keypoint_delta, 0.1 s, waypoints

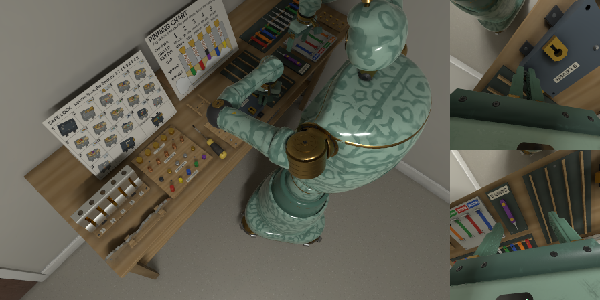R 338 902 960, 0 100 0, -75 0 -66, 83. L 202 1032 750, 0 100 -1, -98 0 21, 8. Base. Camera 1950, 4 89 45, 100 -4 0

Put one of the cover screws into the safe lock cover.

R500500500 L500499500508501507494501496 B500500500
